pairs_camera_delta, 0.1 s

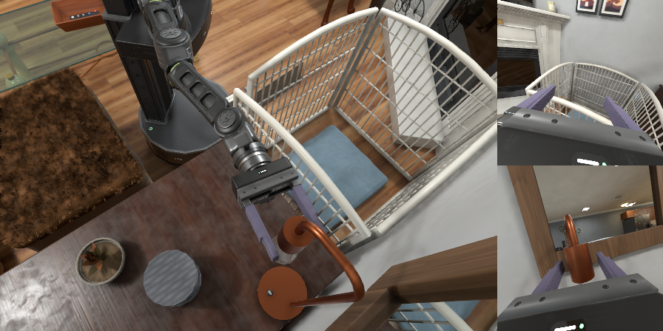R 78 124 488, 41 77 -49, -91 35 -22, 75. L 216 -828 1162, 77 62 12, -56 76 -34, 110. Camera 928, 6 -44 -90

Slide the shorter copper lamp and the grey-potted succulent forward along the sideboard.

R: position x=+0 y=+0 z=+0 rotation rx=-0.3 ry=+0.1 rz=+0.1 grip=-40 | L: position x=+0 y=+0 z=+0 rotation rx=-0.1 ry=+0.0 rz=+0.0
